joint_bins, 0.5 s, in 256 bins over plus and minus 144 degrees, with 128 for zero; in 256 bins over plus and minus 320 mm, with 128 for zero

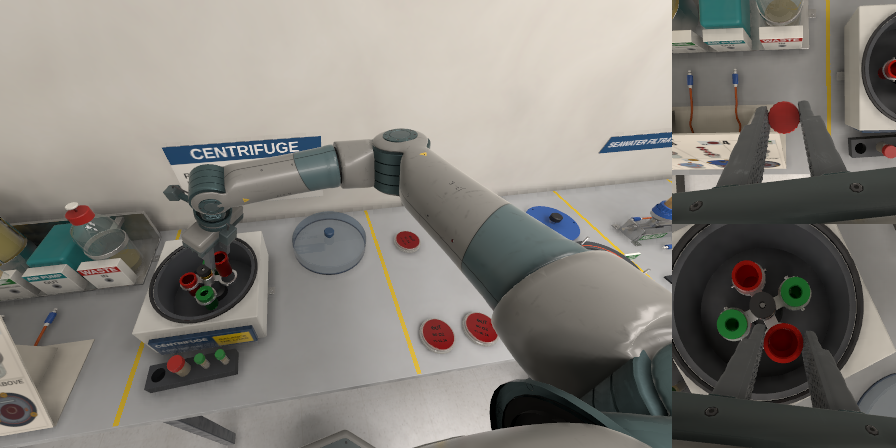R joints 81 8 -93 92 -112 71 42, 620 130 192, 23 23 -94, 72 -70 0, 41. L joints 101 75 -89 107 87 -85 -150, 590 489 378, 31 -2 -95, -5 -100 0, 32. Torso joints 867. Base. Head -18 46. Camera 133 -21 743, 66 -22 -72, -31 -95 0

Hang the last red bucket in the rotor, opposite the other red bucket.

128 128 128 128 128 128 128 62 128 128 128 128 128 128 128 48 128 128 128 128 128 128
